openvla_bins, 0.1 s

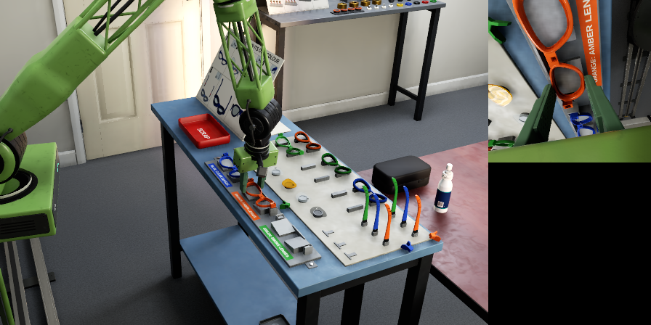R 21 72 1572, -9 77 63, -91 20 -37, 44. Base. Camera 1705, 1 -87 -49

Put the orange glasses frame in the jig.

128 129 129 128 128 128 83 128 128 128
